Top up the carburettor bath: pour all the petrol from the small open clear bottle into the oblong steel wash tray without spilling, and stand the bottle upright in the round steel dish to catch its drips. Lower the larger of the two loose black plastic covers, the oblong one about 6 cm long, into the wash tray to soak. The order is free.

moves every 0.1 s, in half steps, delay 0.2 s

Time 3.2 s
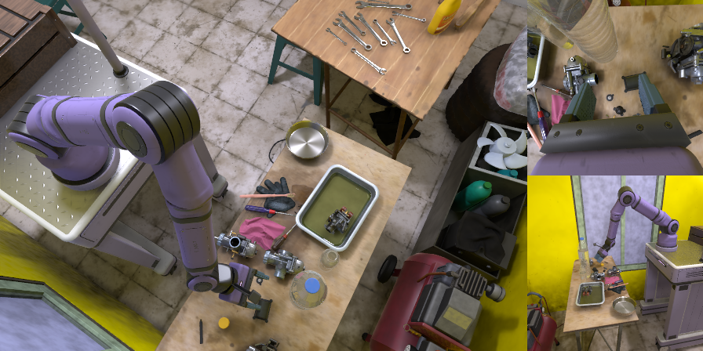C567 R484748262567572482473502404068e452618317

R487536470496496494500
R492516486
hold
hold
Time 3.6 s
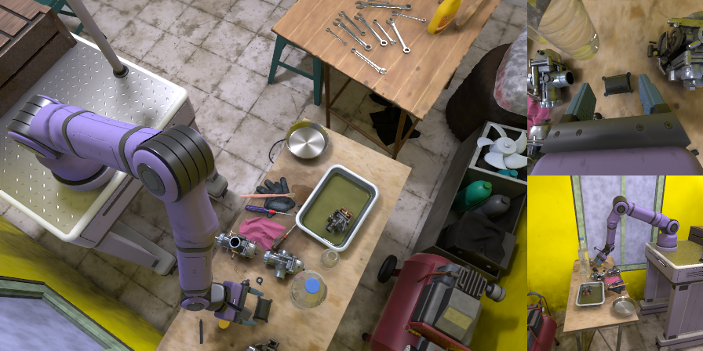C567 R481757254571568483476500403068e454629309

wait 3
R500496502
hold
R498496502
hold
hold
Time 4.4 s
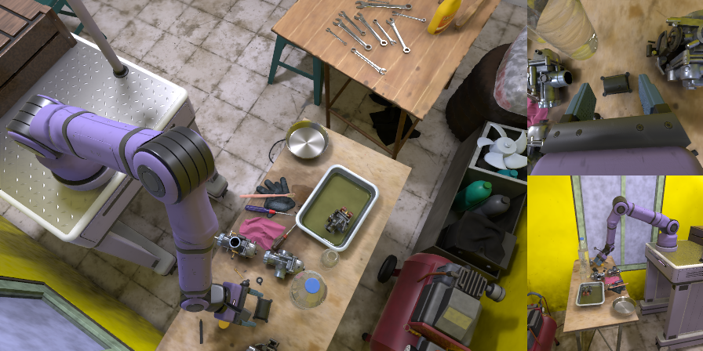C567 R481757255571568482476500403068e454629310

R504504502
R508514502
R516528502
R520538502
R520538500
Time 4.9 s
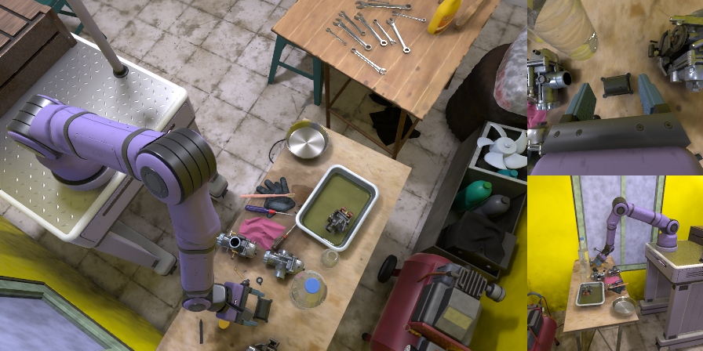C567 R483760255571568483476500403068e455632309

R516534500
R510524500
R504516502
R502506500
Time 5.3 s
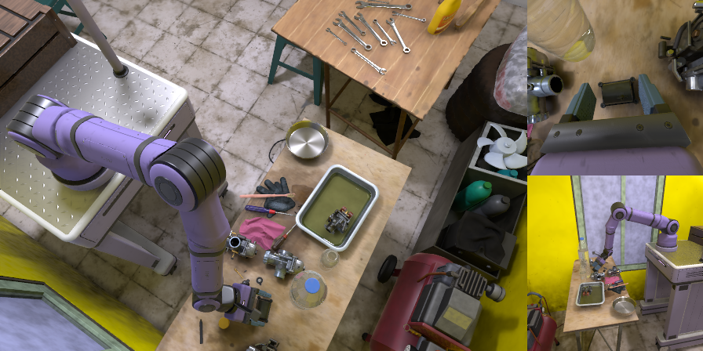C567 R486768255571568482476500403068e458640309

hold
hold
R498498502500500500493
hold
R500498502500500500493
